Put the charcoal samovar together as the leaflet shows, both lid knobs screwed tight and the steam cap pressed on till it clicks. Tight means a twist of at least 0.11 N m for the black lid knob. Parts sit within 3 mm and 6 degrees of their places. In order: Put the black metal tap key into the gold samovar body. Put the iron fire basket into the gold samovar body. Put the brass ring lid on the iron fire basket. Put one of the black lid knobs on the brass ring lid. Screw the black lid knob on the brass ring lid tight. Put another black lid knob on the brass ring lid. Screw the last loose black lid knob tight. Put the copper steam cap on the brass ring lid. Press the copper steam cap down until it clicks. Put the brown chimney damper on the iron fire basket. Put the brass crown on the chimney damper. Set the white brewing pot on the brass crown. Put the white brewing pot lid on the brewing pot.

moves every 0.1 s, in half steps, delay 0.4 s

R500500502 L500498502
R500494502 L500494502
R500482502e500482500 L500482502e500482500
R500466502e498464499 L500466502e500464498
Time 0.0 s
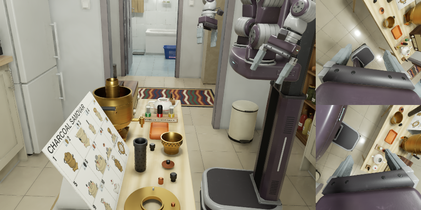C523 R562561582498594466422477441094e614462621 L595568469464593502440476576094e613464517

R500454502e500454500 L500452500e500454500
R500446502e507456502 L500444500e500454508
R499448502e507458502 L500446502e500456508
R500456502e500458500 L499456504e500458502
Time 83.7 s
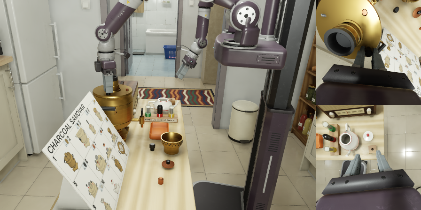C523 R532614619451587494488500599046e569495615 L450597503500600500522500402024e502492500

L502496500500606500500
L502496501502606500500
L502496501502606500500
L502496500502606500500
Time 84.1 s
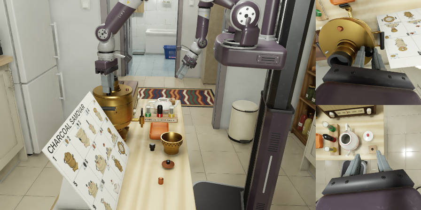C523 R532614619451587494488500599046e569495615 L450597503500600499447499415024e502492499

L502496500502606500500
L504498499500606500500
Re498500499 L504498499500606500500e494494501
L502498500500606500500
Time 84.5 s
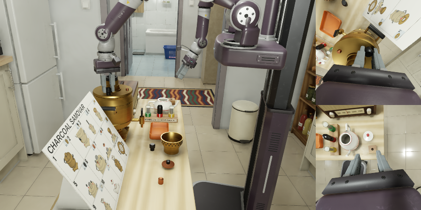C523 R532614619451587494488500599046e569495615 L450597503500600500403500478024e502492499

L502498500500606500500
L502498500500606500500
L502500500500604500500
L502500500500598500500
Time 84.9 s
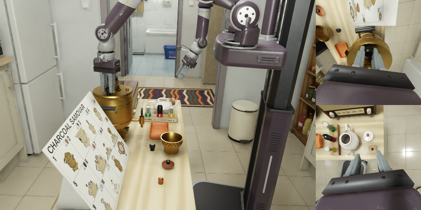C523 R532614619451587494488500599046e569495615 L450598503500600500415500552024e501491499

L502500500500564500500
L502498500500524500500
hold
hold
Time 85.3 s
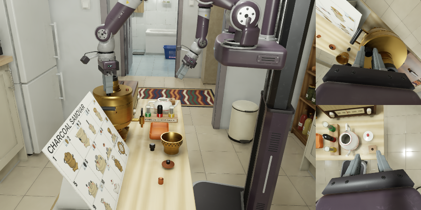C523 R532614619451587494488500599046e569495615 L450598503501600500474500597024e501492499

L502498500500500500510
hold
hold
hold
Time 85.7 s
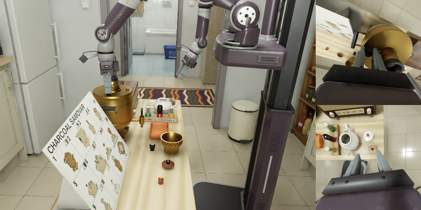C523 R532614619451587494488500599046e569495615 L450598503501600500485500599024e501492499

L502498500500492500500
L502498500500454502500
L502498500500412502500
L504498499500390500500
L502498500500388500500
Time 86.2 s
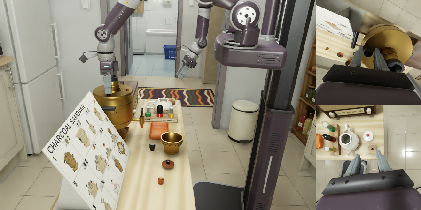C523 R532614619451587494488500599046e569495615 L450598503501600500483500598034e501492499

L502498500498388500500
L502498500498386500500
L502498500500384500500
L502498500500386500500
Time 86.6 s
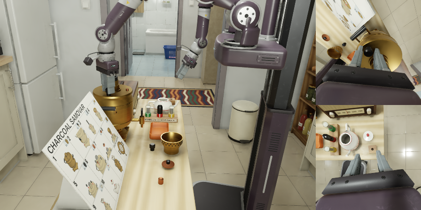C523 R532614619451587494488500599046e569495615 L450598503500600500422500563034e501492499

L502498500500388500500
L502498500500388500500
L502498500500388500500
L502498500500386500500
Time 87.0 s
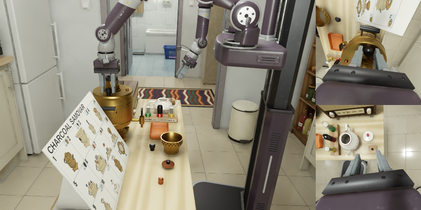C523 R532614619451587494488500599046e569495615 L450598503500600500401500484034e501492499

L502498500500386500500
L502498500500386500500
L502498500500386500500
L502498500500386500500
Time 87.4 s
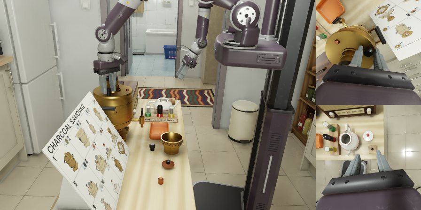C523 R532614619451587494488500599046e569495615 L450598503500600500445500416034e501492499

L502498500500386500500
L504498499500386500500
L504498499498386500500
L502498500498386500500
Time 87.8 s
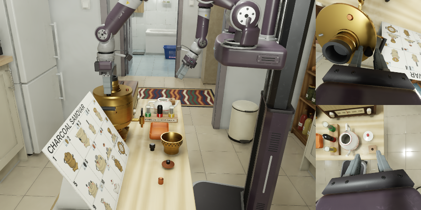C523 R532614619451587494488500599046e569495615 L450598503500600500525500403034e501492499

L502498500500386500500
L502500500500386502500
L502498500500388502500
L502498500500386500500
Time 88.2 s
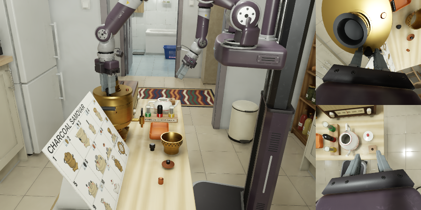C523 R532614619451587494488500599046e569495615 L450598503500600499589499454034e502492500

L502498500500386500500
L502498500500386500500
L502498500498386500500
L502498500498394500500
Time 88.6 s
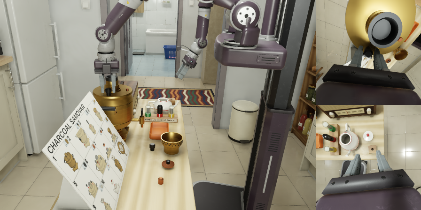C523 R532614619451587494488500599046e569495615 L450598503500600500594500534034e502492499

L502498500500432500500
hold
hold
hold
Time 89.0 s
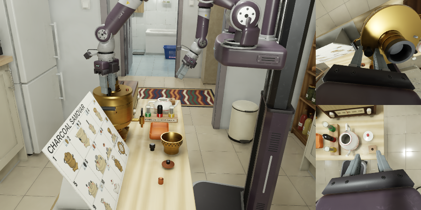C523 R532614619451587494488500599046e569495615 L450598503501600500533500594034e502492499

L502498500500500500485
hold
hold
hold
hold
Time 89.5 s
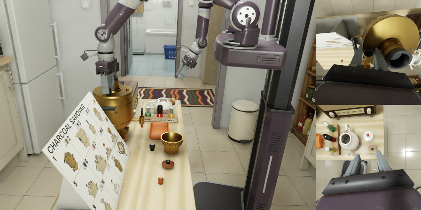C523 R532614619451587494488500599046e569495615 L450598503501600500529500596029e502493499

hold
L502496500500540502500
L502496500500580502500
L502494500500596500500
L502494500500596500500
L502494500502598500500
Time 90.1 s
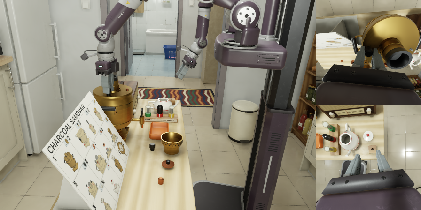C523 R532614619451587494488500599046e569495615 L450598503501600500531500595024e502492499

L502496500502598500500
L502496500502598500500
L502496500502596500500
L502496500502598500500
